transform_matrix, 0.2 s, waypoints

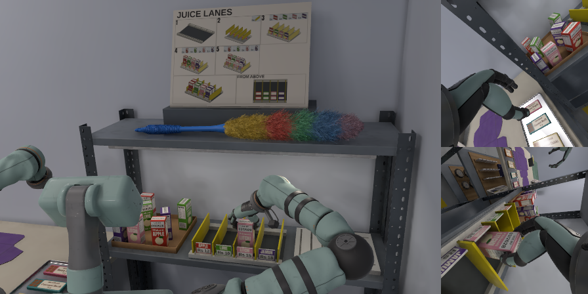R 515 -333 93, 47 -11 -88, 24 97 1, 42, tips 13 11 104, 18 66 105, 3 67 105. L 492 207 188, 0 0 -100, -99 13 0, 48, tips 12 -9 104, 17 -70 105, 4 -70 105. Base. Camera -478 -273 648, 96 1 -29, -1 -100 -4
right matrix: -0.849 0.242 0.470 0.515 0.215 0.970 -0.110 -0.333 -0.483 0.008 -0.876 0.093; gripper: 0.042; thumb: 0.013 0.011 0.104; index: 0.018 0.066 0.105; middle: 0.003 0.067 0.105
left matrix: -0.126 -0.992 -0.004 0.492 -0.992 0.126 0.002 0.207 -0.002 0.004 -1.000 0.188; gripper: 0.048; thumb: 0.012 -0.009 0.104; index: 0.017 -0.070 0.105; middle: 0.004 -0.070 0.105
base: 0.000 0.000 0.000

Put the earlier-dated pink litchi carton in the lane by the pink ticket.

right matrix: -0.850 0.250 0.463 0.513 0.223 0.968 -0.112 -0.333 -0.476 0.008 -0.879 0.083; gripper: 0.027; thumb: 0.014 0.034 0.100; index: 0.017 0.051 0.102; middle: 0.004 0.058 0.103
left matrix: -0.135 -0.991 0.002 0.491 -0.991 0.135 0.001 0.208 -0.001 -0.001 -1.000 0.188
